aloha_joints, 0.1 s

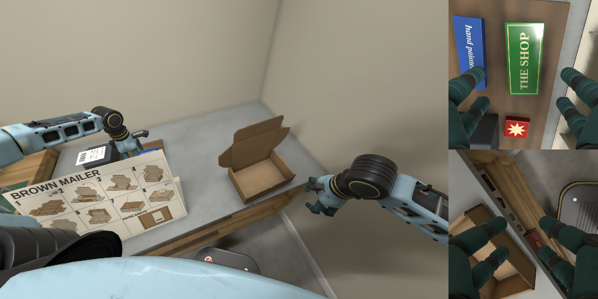R joints 33 71 -45 139 63 -91 -120, 359 -238 952, 17 0 -99, -99 0 -17, 31, tips 18 -24 131, 19 24 131, -19 24 131, -19 -24 131. L joints 99 79 -121 92 91 -68 48, 430 470 890, 0 0 -100, -81 -59 0, 75, tips 18 46 131, 19 -46 131, -19 -46 131, -19 46 131. Torso joints 740. Base. Camera 127 15 1434, 61 12 -79, 20 -98 0
[1.726, 1.384, -2.109, 1.607, 1.584, -1.183, 0.839, 0.67, 0.018, 0.046, 0.131, 0.019, -0.046, 0.131, -0.019, -0.046, 0.131, -0.019, 0.046, 0.131, 0.579, 1.240, -0.783, 2.433, 1.106, -1.581, -2.094, 0.28, 0.018, -0.024, 0.131, 0.019, 0.024, 0.131, -0.019, 0.024, 0.131, -0.019, -0.024, 0.131, 0.740, 0.000, 0.000, 0.000]

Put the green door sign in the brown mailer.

[1.721, 1.381, -2.110, 1.602, 1.588, -1.176, 0.836, 0.68, 0.018, 0.046, 0.131, 0.019, -0.046, 0.131, -0.019, -0.047, 0.130, -0.019, 0.046, 0.131, 0.579, 1.241, -0.782, 2.433, 1.106, -1.580, -2.094, 0.28, 0.018, -0.024, 0.131, 0.019, 0.024, 0.131, -0.019, 0.024, 0.132, -0.019, -0.024, 0.132, 0.740, 0.000, 0.000, 0.000]
